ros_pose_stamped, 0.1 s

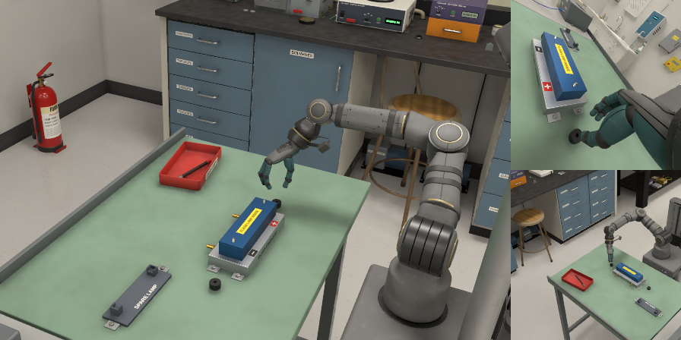R 454 -177 74, -6 10 -99, 83 55 1, 30, tips 13 18 104, 18 60 105, 4 61 106. Base. Camera 43 1015 842, 32 -80 -50, -92 -40 5
pose: {position: {x: 0.4542, y: -0.1770, z: 0.0740}, orientation: {x: -0.472, y: -0.879, z: -0.032, w: 0.050}}
gripper: {position: 0.0296}
thumb: {thumb_x: 0.0130, thumb_y: 0.0183, thumb_z: 0.1044}
index: {index_x: 0.0176, index_y: 0.0600, index_z: 0.1054}
middle: {middle_x: 0.0035, middle_y: 0.0611, middle_z: 0.1055}
base: {forward: 0.0000, left: 0.0000, turn_left: 0.000}

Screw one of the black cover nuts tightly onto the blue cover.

pose: {position: {x: 0.4537, y: -0.1814, z: 0.0533}, orientation: {x: -0.439, y: -0.899, z: -0.001, w: 0.005}}
gripper: {position: 0.0302}
thumb: {thumb_x: 0.0130, thumb_y: 0.0188, thumb_z: 0.1044}
index: {index_x: 0.0176, index_y: 0.0603, index_z: 0.1057}
middle: {middle_x: 0.0035, middle_y: 0.0615, middle_z: 0.1053}
base: {forward: 0.0000, left: -0.0002, turn_left: 0.000}
